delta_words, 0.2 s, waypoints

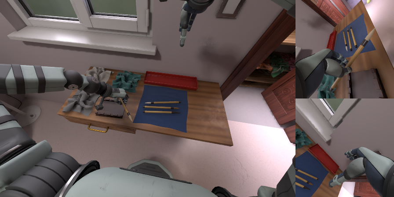R 115 190 388, 0 100 0, 17 0 98, 81, tips 13 -10 103, 18 89 104, 3 90 105, -11 90 102. L -138 523 335, 0 100 0, -92 0 -39, 7, tips 13 -30 104, 17 -49 105, 3 -50 104, -10 -47 102. Base. Head 10 55. Camera 1409, 0 82 57, 100 0 0

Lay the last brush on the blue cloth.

R right 0 tipaway 0 L right 27 down 2 near 5 ccw 8 close 7t500483493i500511496m500502499r500504498
